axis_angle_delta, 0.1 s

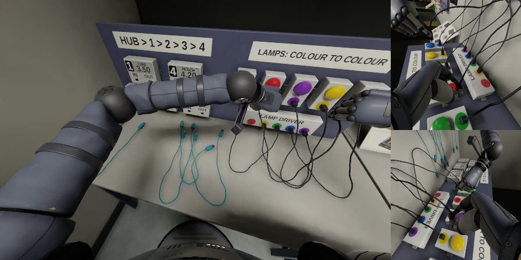R 408 -411 1069, 72 -19 -67, 26 97 0, 5, tips 15 32 124, 17 58 126, 7 45 63, -10 43 56, -22 42 51. L 518 -239 1017, 72 -17 -67, 24 97 1, 4, tips 15 -34 124, 16 -60 125, 7 -45 63, -11 -43 56, -22 -42 51. Base. Head 0 48. Camera 129 -1 1321, 67 0 -74, 0 -100 0

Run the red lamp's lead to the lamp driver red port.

right position: 0.0 0.0 0.1; rotation: -0.93 0.34 -0.14 0.3; gripper: 0.0; thumb: 0.1 1.6 -0.5; index: 0.2 -1.7 -0.7; ring: 0.0 0.0 0.0; little: 0.1 -0.1 0.0
left position: -0.2 -1.1 -5.1; rotation: -0.44 0.01 -0.90 1.1; gripper: 0.0; thumb: 0.2 -1.7 -0.6; index: 0.2 1.5 -0.6; middle: 0.0 0.0 0.0; ring: 0.0 0.0 0.0; little: 0.0 0.0 0.0
